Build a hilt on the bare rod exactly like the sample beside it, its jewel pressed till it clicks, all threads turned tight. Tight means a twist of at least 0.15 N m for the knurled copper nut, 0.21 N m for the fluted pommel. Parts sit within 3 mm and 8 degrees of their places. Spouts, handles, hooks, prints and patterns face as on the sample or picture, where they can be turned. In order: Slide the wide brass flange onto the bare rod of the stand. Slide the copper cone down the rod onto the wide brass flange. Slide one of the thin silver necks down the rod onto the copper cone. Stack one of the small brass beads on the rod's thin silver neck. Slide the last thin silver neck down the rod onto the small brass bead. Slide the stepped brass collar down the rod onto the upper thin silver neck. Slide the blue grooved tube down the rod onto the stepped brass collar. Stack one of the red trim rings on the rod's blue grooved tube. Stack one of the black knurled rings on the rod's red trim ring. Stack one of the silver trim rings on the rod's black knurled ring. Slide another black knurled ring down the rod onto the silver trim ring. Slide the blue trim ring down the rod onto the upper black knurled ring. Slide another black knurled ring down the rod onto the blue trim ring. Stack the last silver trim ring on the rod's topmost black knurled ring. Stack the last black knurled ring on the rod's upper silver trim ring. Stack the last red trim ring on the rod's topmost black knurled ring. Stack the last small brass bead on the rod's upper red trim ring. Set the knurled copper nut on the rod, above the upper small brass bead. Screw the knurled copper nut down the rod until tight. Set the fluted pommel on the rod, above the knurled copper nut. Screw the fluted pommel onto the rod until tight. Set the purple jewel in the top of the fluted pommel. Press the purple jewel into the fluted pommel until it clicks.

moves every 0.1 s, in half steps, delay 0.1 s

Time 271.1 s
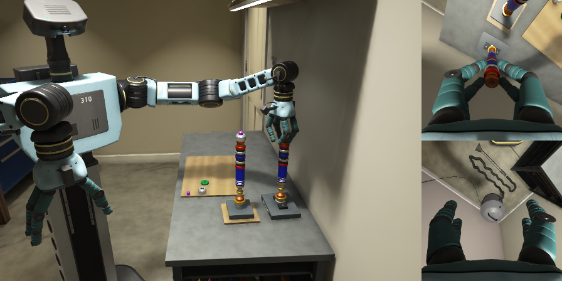C522 R425590373500600500575500566112t519434631i519566631m481566631r481434631e350545383 L553597491500600500448500585016t519517631i519485631m481480632r481520632e494567534

L494498511500570500500
L492498515500596500500
L495496519500616500500
L500496522500630500500m500506498
L504496522502636498500
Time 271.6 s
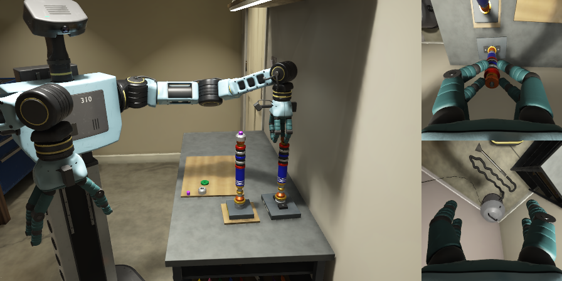C522 R425590373500600500575500567112t519434631i519566631m481566631r481434631e350545383 L552597493500600500505500600012t519516629i519488629m481481631r481520631e494566537

L507498521502640498500
L511498518500640498500r500493498
L514498514500640500500
L516496510502640500500
L517496505502642498500
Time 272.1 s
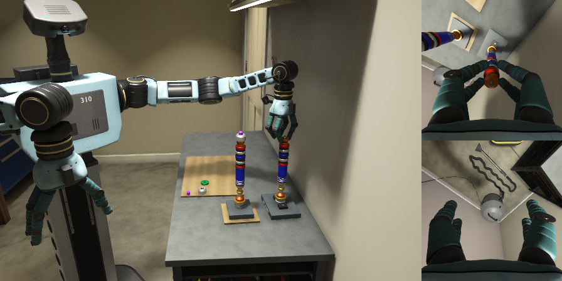C522 R425589373500600500575500566112t519434631i519566631m481566631r481434631e350545383 L555597497500600500587500549012t519516629i519488629m481480631r481520631e493565538

L518498501502642498500
L520496497500642498500
L517496493500640500500
L516496489500640500500
L512496486502634498500
